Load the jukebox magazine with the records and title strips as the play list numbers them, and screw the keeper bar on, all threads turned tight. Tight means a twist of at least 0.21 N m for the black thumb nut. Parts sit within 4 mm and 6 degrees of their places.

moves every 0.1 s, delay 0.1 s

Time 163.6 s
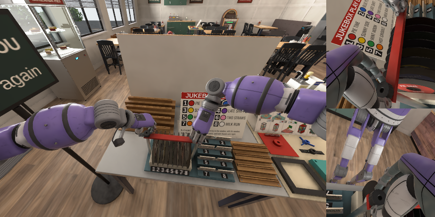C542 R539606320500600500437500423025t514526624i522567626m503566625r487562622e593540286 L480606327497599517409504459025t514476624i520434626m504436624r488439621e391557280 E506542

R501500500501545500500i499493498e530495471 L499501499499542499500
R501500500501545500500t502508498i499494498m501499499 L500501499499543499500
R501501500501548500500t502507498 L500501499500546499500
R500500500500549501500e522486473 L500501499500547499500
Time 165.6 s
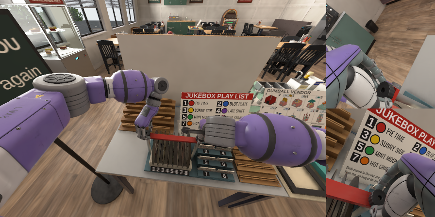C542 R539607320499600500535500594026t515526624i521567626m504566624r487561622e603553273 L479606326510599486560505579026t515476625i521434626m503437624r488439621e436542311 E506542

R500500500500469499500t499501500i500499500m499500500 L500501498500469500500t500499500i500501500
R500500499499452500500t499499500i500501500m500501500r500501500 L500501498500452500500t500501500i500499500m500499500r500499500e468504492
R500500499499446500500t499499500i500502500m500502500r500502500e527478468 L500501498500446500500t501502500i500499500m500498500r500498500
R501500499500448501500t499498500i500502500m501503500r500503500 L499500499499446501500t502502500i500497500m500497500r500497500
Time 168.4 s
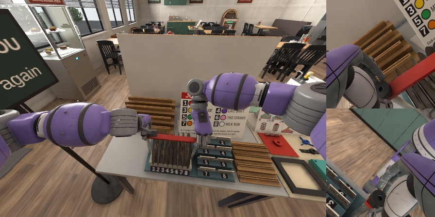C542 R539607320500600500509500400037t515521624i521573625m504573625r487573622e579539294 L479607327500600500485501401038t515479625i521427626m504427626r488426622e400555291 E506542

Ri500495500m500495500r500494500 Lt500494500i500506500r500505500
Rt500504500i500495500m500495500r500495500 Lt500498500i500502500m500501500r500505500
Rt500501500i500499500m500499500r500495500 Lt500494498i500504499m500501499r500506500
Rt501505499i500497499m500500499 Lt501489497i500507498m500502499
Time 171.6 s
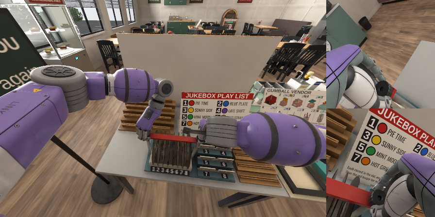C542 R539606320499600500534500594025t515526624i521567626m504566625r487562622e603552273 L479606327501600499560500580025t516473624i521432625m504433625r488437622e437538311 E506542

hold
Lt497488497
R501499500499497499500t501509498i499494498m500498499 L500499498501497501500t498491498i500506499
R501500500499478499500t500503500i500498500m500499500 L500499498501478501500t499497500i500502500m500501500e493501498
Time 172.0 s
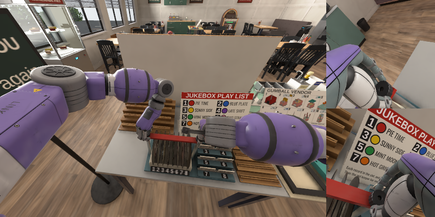C542 R539606320500600500533500594026t515526624i521567626m504566625r487562622e603552273 L479606327501600500559500581026t516474624i521432625m504433625r488437622e437538311 E506542

R501500500499458500500t500499500i500501500m500501500r500501500 L501499498500457501500t501500500i500499500m500499500r500499500
R501500499500447500500i500502500m500502500r500502500 L501500499500447500500t501501500i499498500m500498500r500498500e473505494
R501501499500446500500t499499500i500502500m500503500r500503500 L499501499500447500500t501501500i500498500m500497500r500497500
R500500500500450501500t499498500i500502500m500503500r500503500e514477483 L498500500500451500500t501501500i500497500m500497500r500497500
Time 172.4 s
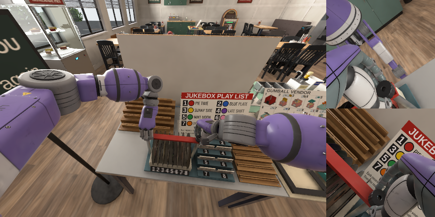C542 R539607320501600500475501597029t516525624i521570626m504568625r487563622e611547264 L480607327500600500503500600030t515476625i521431626m504432625r488436622e431539310 E506542

R499499500500456501500t500496500i500504500m500504500r500506500e505468497 L498499500500456500500t501503499i500496500m500496500r500496500
R500499500500460501500m500504500r500509500e499468506 L499500500499460500500
R501499501500463501500t500498500i500502500 L499501499499462500500r500498500
R501499502500466501500 L499501499500465500500t500501500r500494500e471498485
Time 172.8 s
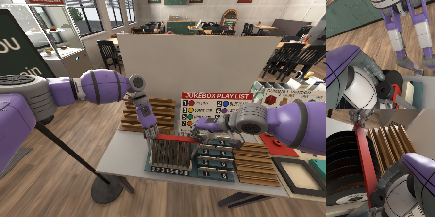C542 R539607320501600500422501563037t515521624i521574626m504573625r487572622e614536262 L480606327500600500443500582037t516479624i521427626m504428625r488432622e417540305 E506542

R500500501500465500500 L499499500501465500500
R500500500500461500500e489505517 L500500500500461500500t499500501m500499501
R499500500500457501500 L500501500500457499500
R499499501500457501500 L499500500500457499500m500499500e474489480
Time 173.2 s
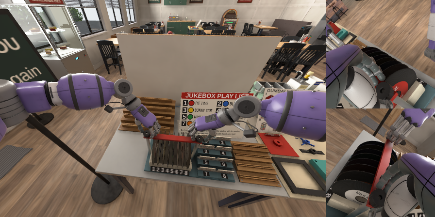C542 R539606320501600500401501513038t515521624i521574626m504573625r487574622e611535267 L480607327499600500408499539038t515480624i521426626m504427625r488426622e405539298 E506542

R500500500500461500500 L499499500500461500500e480481484
R500500500500462500500 L500499500501462500500
R500501500500465499500 L500500499500465500500
R500500500500467499500e477500522 L500500498500468499500
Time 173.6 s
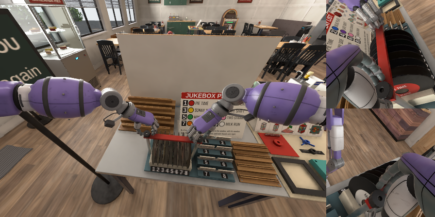C542 R539606320499600500413500451038t515521624i521574626m504573625r487574622e601539279 L479606327499600500403499475038t515480625i521426626m504426625r488426622e395531290 E506542

R500500500500468499500 L500500499500468499500e493511492
R500500501500466499500 L501500499500465500500e492528491
R500500501500460499500 L500501500500458501500e495539493
R500500501500455500500 L499499502501453500500e505537500
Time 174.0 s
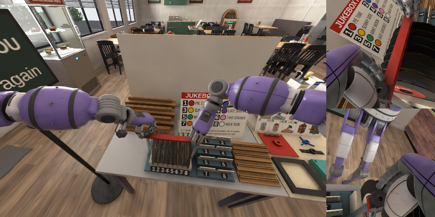C542 R539607320500600500450500414038t515521624i521574626m504573625r487574622e590539288 L480607326499600499428499430038t515480625i521426626m504426625r488426622e393540287 E506542

R500501500500450500500 L499500502501448500500
R500500500500453499500e473496515 L500499502501451500500
R500499500500470499500 L501499501501469500500
L500500500
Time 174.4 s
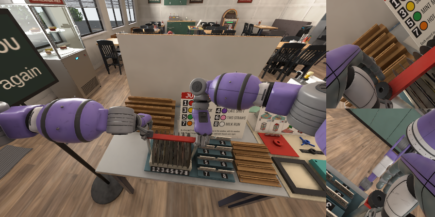C542 R539606320499600499509499400038t515521624i521574626m504573625r487574622e580538294 L480606327501600500483500401038t515480625i521426626m504426625r488426622e400550292 E506542

hold
hold
Rt500504500i500495499m500497500r500496500 Lt500496500i500504500m500503500r500503500
Rt500506500i500493499m500496500r500495500 Lt500494500i500506500m500505500r500505500
Ri500494500m500496500r500494500 Lt500494500i500506500r500505500
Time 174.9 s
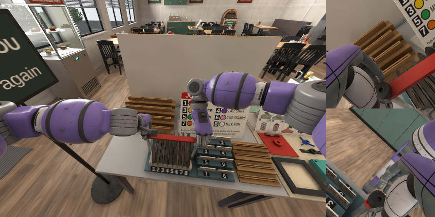C542 R539606320500600499510499400036t515522624i521573626m504573625r487573622e579538294 L480606327500600500485500401036t515479625i521427626m504427625r488427622e400550293 E506542

Rt500499500i500496500m500496500r500495500 Lt500495500i500505500m500505500r500505500
Rt500501500i500501500m500501500r500496500 Lt500497499i500502499m500500499r500506500
Rt500506499i500498499m501500500r500497500 Lt500493498i500504499m500500499
Rt501512498i500496499m500499500 Lt501489497i500507498m500501499
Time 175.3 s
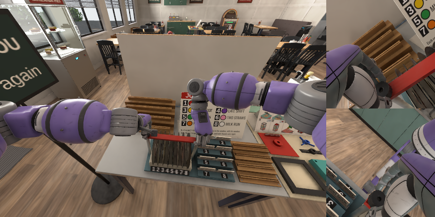C542 R539606320500600500510500400030t515523625i521568625m504569625r487566622e579538294 L480606327500600500484500401028t515475625i521432626m504432625r488435622e400550293 E506542

Rt501514496i500494498m500497499 Lt501489497
R500500500500505500500t501513497 L500500500500505500500t501488497i499507498m500502500r500501500
R500500499500524500500t501513497i499492499m500498500r500498500 L500500500500524500500t501487497i499508498m500502500
R500500499500542500500i499492499m500498500e524502487 L500500500500543500500
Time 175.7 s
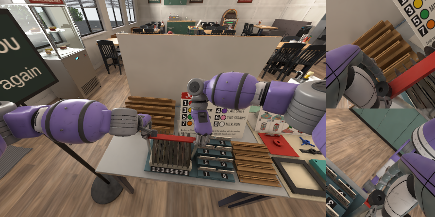C542 R539606320500600500502500400026t515526624i522568625m504567624r487564622e582539293 L480607327500600500477500403026t515473624i521433625m504432624r488437622e398549290 E506542

R500500499500547500500 L500500500500548500500e481480485
R500500500500546500500 L500500500500547500500e488476492
R500500500500542501500 L500500500500542499500
R500500500500539501500 L500500501499539499500
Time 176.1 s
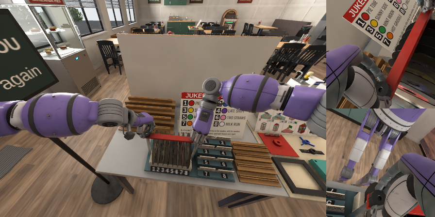C542 R539607320501600500440500420025t514526624i521567625m504567625r487563622e594539285 L479607327499600500421499439026t515473624i521433625m504433625r488437622e392540287 E506542

R500500500500537500500 L500500501499537499500
R500500500500537500500e525496477 L500500501500537500500
R500500500501539500500 L501500501500540500500e513515511
R500500500501541501500 L501500501500542499500
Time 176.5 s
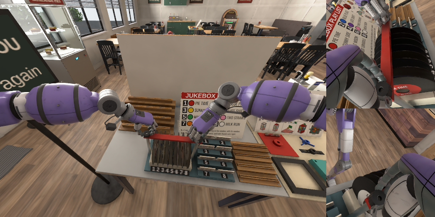C542 R539606320501600500406501465025t514526624i521567625m504567625r487563622e604538275 L479607327499600500401499490026t516473624i521433625m504433625r488437622e395541290 E506542

R500500500500542501500 L501500500499544499500t498487497
R501501500500544500500e517485478 L502500500499545500500
R501501501500541500500t504512497 L502499500500543500500
R500500500500536501500 L502499500500538500500
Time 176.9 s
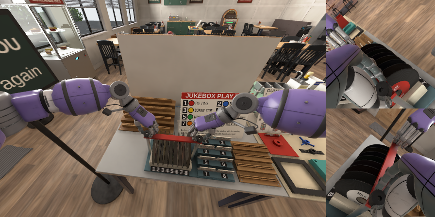C542 R539607320501600500402501519025t514527624i521567625m504567625r487563622e610535268 L479607327500600500410500544026t516474624i521433625m504433625r488437622e403545296 E506542

R500500500500533501500 L502500500500534500500
R500501499500532500500e506510490 L502500500499533501500e529498516
R499501499500535500500e506526489 L502499500500536501500
R500501500500538500500e502533492 L502499500500538501500e533493515
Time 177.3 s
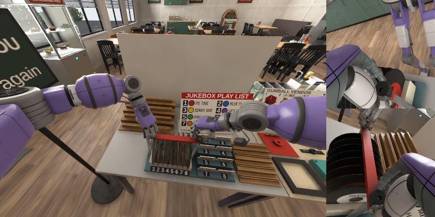C542 R539606320500600500423500564025t515527624i521567625m504567625r487562622e614532263 L479607327500600500445500583026t516474624i521433625m504433625r488437622e415546303 E506542

R500501500500542500500e497533500 L502500499500543500500
R501500500500549500500 L502500499500549500500
R501500501500554500500 L502499499500554501500e536491512
R500500501500555499500 L502499499500555501500e534479510
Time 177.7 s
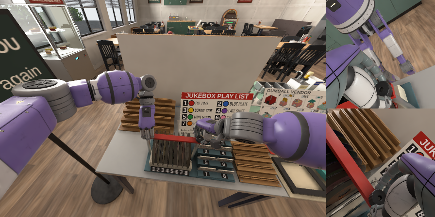C542 R539606320499600500484500599025t515527624i521568626m504567625r487562622e610547265 L479607327501600500513500599026t516473624i521433625m504433625r488437622e431543309 E506542

R500500500500545499500 L502499499500546501500e525479507
R500500500500524499500 L501499499500524501500t497488497m500502499
L501499498500507501500
hold
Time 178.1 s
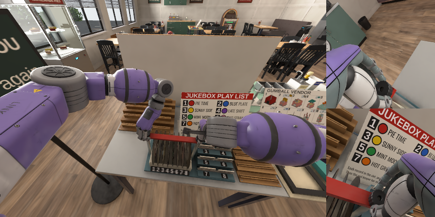C542 R539606320499600501534500594025t515527624i521568626m504567625r487562622e603551274 L479607327500600500560500580026t516473624i521432626m504433625r488437622e437538311 E506542

R501500500
R501500500500490499500t501507499i500495499 L501499498500490500500t499494499i500505499m500501500
R501500500500470500500t500501500i500499500m500499500 L501499498500469500500t500499500i500501500m500501500e489503498
R500500500499453500500t499499500i500501500m500501500r500501500 L501500498500453500500t500501500i500499500m500499500r500499500
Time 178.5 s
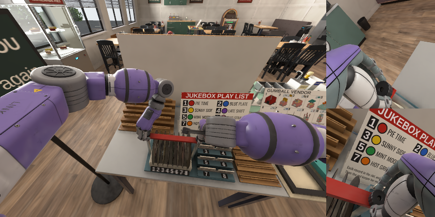C542 R539607320500600500523500597026t516526624i521568626m504566625r487562622e607549270 L479607327500600501551499586026t515474625i522432626m504433625r488437622e435538311 E506542

R501500499499447500500t499499500i500502500m500503500r500502500 L501500498499447500500t500501500i499498500m500498500r500498500e471505493
R501501499500447500500t499498500i500502500m500503500r500503500e518479476 L500500499499447500500t501501500i500498500m500497500r500497500
R500500500500453501500t500498500i500502500m500503500r500503500e510472489 L499500500500452500500t501501500i500497500m500497500r500497500
R499499500500459501500t500496499i500504499m500504500r500508500e502466502 L499500500500458499500t501504499i500496500m500496500r500492500
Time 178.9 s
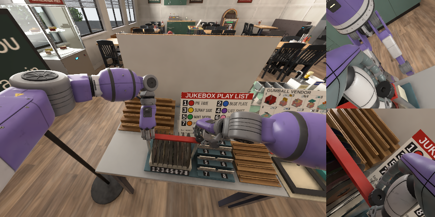C542 R539607320501600499458501591030t515524625i521571626m504569625r487564622e613543261 L480606327500600500486500599031t514477625i521430626m504431625r488435622e426540308 E506542

R501499500500461501500t500497500i500503500r500509500 L499500500500461499500t501504499r500492500
R501499501500464501500r500506500 L499500499500463500500
R501500501499467501500e493493511 L500500499500466500500t500501500
R500500501499464500500i500499500 L500500500500464499500t499499501m500500501
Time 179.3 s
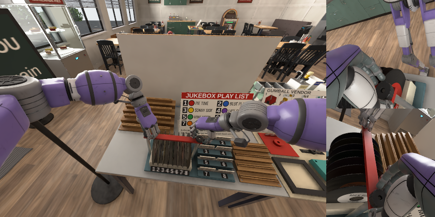C542 R539607320500600500413500549038t515520624i521574626m504573625r487574622e612533264 L480607327499600500429499571039t516481624i521426626m504427625r488427622e410540301 E506542

R500499501500459500500 L499500500500459499500e470494480
R499500500500457501500 L499501499500457499500t500499500
R499499500500458501500e482509524 L500499500500458500500e477487482
R499500500500461500500 L500500500500461500500e484482487
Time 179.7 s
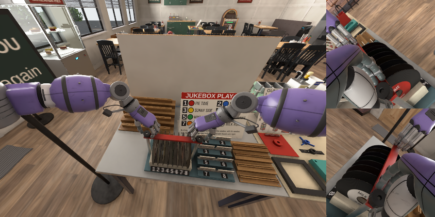C542 R539606320500600500400500491037t515520625i521573626m504573625r487574622e606537273 L480607327499600500402499518038t515480625i521426626m504427626r488426622e398536293 E506542

R500500501500463500500 L500500500500463500500
R500501500500466500500 L500500499500466499500
R500500500500467499500e477501521 L501500499500467499500e491501491
R500500500500468499500 L500500499500467500500e491518491
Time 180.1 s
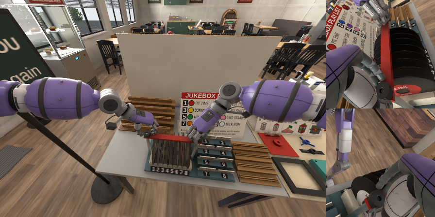C542 R539606320499600500415499447037t515520625i521573626m504573625r487574622e600539280 L480607327499600500404499471038t515480624i521426626m504427626r488426622e395531290 E506542

R500500501500463499500 L500500500500462500500e494531492
R500501500500457499500 L499501501500456500500
R500500500501453499500e468496521 L500499502501451500500
R500501500500448500500 L501499501501447500500
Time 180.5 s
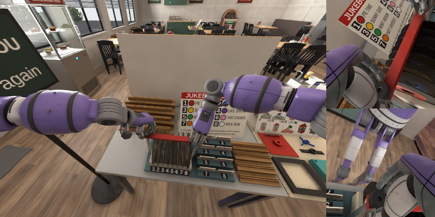C542 R539606320500600500455500411037t515520625i521573626m504573625r487574622e589539289 L480607326499600499433499426038t515480624i521426626m504427626r488426622e393541287 E506542

R500500501500459499500 L500499501501458500500
R500500501500480499500 L500500501501479501500
R500500500
hold
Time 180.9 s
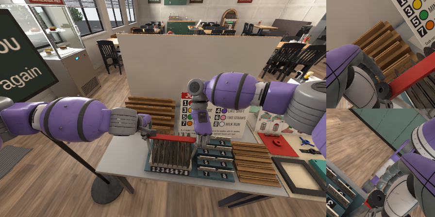C542 R539607320500600499510500401037t515520625i521573626m504573625r487574622e579538294 L480606327500600500485500401038t515480624i521426626m504427626r488426622e401547294 E506542

L500501499500500500500
hold
hold
Rt500506500i500494500m500496501r500494500 Lt500495500i500506500m500506500r500505500
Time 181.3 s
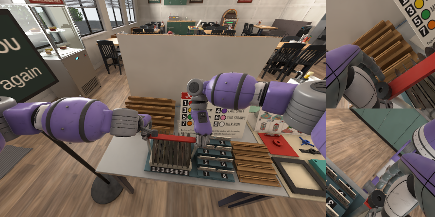C542 R539607320500600500510500400037t515520625i521573626m504573625r487574622e579538294 L480607327500600500485500401038t515480624i521426626m504427626r488426622e401547294 E506542

hold
Rt500505500i500494500m500495500r500494500 Lt500495500i500506500m500506500r500505500
Rt500502499i500498499m500499499r500495500 Lt500496500i500504500m500501500r500504500
Rt501507498i500496499m500499499 Lt500497499i500503499m500502499r500507500
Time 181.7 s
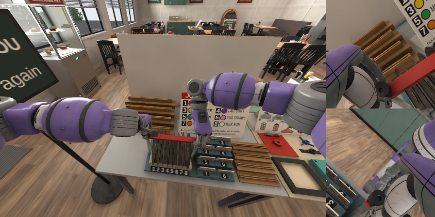C542 R539607320500600500510500400028t515524625i521568626m504568625r487566622e579538294 L480607327500600500485500401028t515475625i521432626m504432626r488432622e401547294 E506542

Rt501511497i500494498m500499499 L500500500t500493498i500505498m500503498
Rt501513497i499493498m500498499 Lt500490497i500507498m500504498
Ri499492498m500498499r500499500 Lt500493498i500505499m500503499
R500499499500512500500e506498497 L500499500500512500500t500492498i499505499r500501500
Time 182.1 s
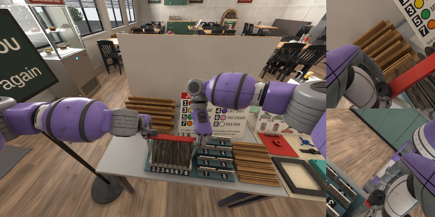C542 R539607320500600500510500400026t515526624i521567625m504567624r487564622e579538294 L480607327500600500485500401026t515474624i521433625m504433625r488438622e401547294 E506542

R500499499500533500500 L500500500500534500500
R500500499500547500500e528502485 L499500499500548500500i500506499
R500500499500549500500 L499500499500550500500t500490498m501503499e483478487
R500499500500546500500 L500500499500547500500t500489498i500508498m501504499e495468498
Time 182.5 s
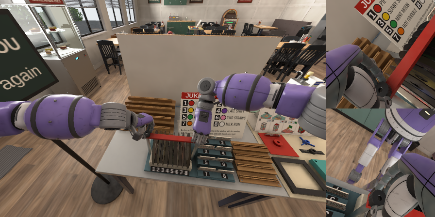C542 R539606320501600500453500412026t514526624i521567625m504567624r487563622e589538289 L480607326499600500432499427026t516474624i521433626m504433625r488439622e393541287 E506542

R500499500500539501500 L500499500500540499500e505466506
R500499500501534501500 L500499501499534499500i499507498
R500499500500532501500 L500500501500532500500t501488497e508489508
R499499500500533501500 L500500501500533500500
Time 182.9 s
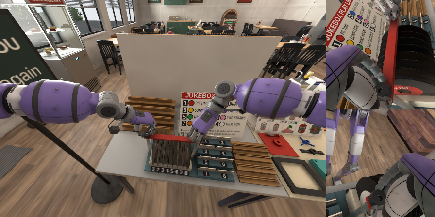C542 R539607320500600500417500444026t514526624i521567625m504567624r487563622e597538282 L479607326499600500406499467025t516474624i521434625m504434625r488439622e394531289 E506542

R500500500500535500500 L500499501500536500500
R500500500500536500500e521493477 L501499501500538499500
R500499500500540500500 L501499501500541499500e520511517
R500500500501544500500t503512497 L501499500500545500500
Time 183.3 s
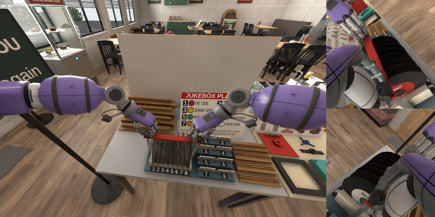C542 R539607320501600499400501502026t514526624i521567625m504567624r487563622e609535270 L479607327500600500404500528025t518474624i521434625m504434625r488439622e401535295 E506542

R501500501501541500500e512481482 L502499500500542500500t497488497
R500499500500536501500 L502499500499538500500
R500500500500532501500e505491492 L502499501500534501500
R500500499500532501500e507508490 L502499500500533501500e528501516
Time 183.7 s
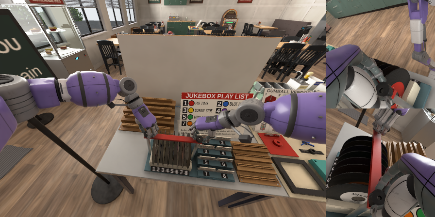C542 R539607320501600500415501553026t515527624i521568625m504567624r487563622e612530264 L479607327501600500433500574025t518474624i521434625m504434625r488439622e412538303 E506542

R500500500500534500500e507524489 L502499500500535501500
R500500500500537500500e503532492 L502499500500538501500
R500500501500540500500e499532498 L502499500500541500500
R501500501500547500500 L502499500500548500500t496488496m500502499
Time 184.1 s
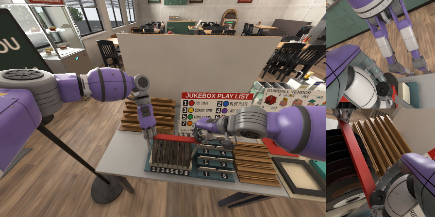C542 R539607320500600500447500585026t514527624i521568625m504568624r487563622e614537261 L479607327500600500473500596025t518474624i521434625m504434625r488439622e421538307 E506542

R501499501500553500500 L503499500500553501500e537497510
R501499501500554499500 L503499499500554501500
R501499501501549499500 L503499499500549501500t495488497e524493505
R501499500501528499500 L502499499500528501500
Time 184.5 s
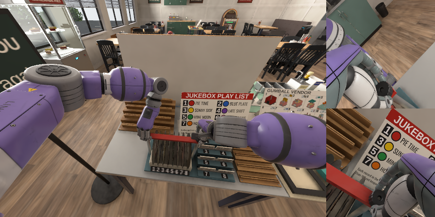C542 R539607320499600500519501598026t515527624i521568625m504567624r487563622e608548269 L479607327501600500547500588025t518474624i521433625m504433625r488439622e435537311 E506542

R501499500500510499500 L502498498500510501500
hold
hold
R501499500500478499500t502507499i500495499 L502499498501478500500t497493499i500505499
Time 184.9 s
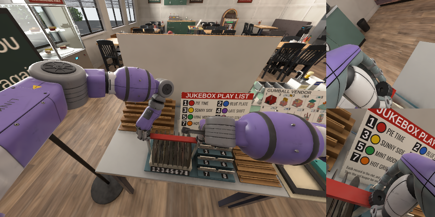C542 R539606320500600500535500594026t515526624i521567625m504567624r487563622e603550274 L479606327500600499560500580025t517473624i521433625m504433625r488439622e438535311 E506542

R501499500499456499500t501502500i500499500m500499500e527482470 L502499498501455500500t499498500i500501500m500501500e481506496
R501500499500446500500t499500500i500501500m500501500r500501500 L502499498500446500500t501501500i500499500m500499500r500499500
R501500499500447501500t499499500i500502500m500502500r500502500 L502499499499447500500t501501500i499498500m500498500r500498500
R501501498499452501500t498498500i500502500m500503500r500503500e514477483 L500500499499452500500t501501500i499498500m500497500r500497500e466503490
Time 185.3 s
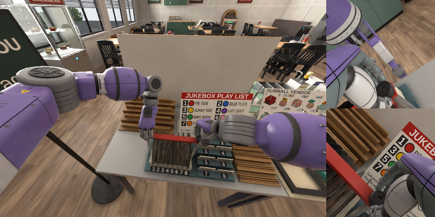C542 R539607320501600500474500597028t516525624i521569626m504568624r487564622e611546265 L480607327500600501503499600029t516476624i522431626m504433625r488438622e431538310 E506542

R500500499499456501500t499497500i500502500m500503500r500503500e506466497 L498500500500456500500t501502500i500498500m500497500r500497500
R501499500500460501500t500497500i500502500m500503500r500503500e498468506 L498500500500460500500t501503499i500497500m500496500r500496500
R502499501501464501500i500502500r500503500 L499500499500463500500
R502500501500467500500t500498500i500502500r500507500e494490510 L499500499500466500500t500501500i500498500r500495500
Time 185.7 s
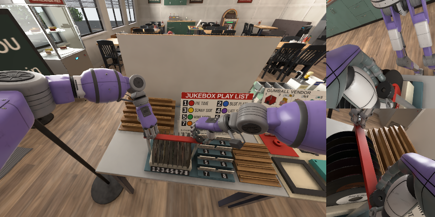C542 R539607320501600500423500563034t515522624i521572626m504572624r487568622e614534262 L480607327500600500443500582035t517479624i521428626m504428625r488434622e417538305 E506542

R501500501499466500500m500501501 L499500500500466500500t499500501m500499500r500493500
R500499501500463500500t500499500 L499500500500462499500r500494500e471494482
R500500500500458501500 L499500500500457499500t499500500
R499500500500457501500e483510523 L500499499500458499500
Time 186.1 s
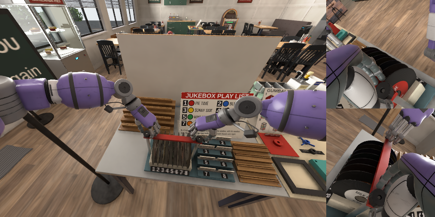C542 R539606320500600500400500507037t515521624i521573626m503573625r487574622e609535269 L480607327499600500405499532037t516479625i521427626m504427625r488427622e402536296 E506542

R499500500500460500500 L500499499500461500500e482483485
R500500501500462500500 L499500500500462500500
R500500500500465500500 L500500500500465500500
R500500500500468499500 L501500499500468499500e494491494
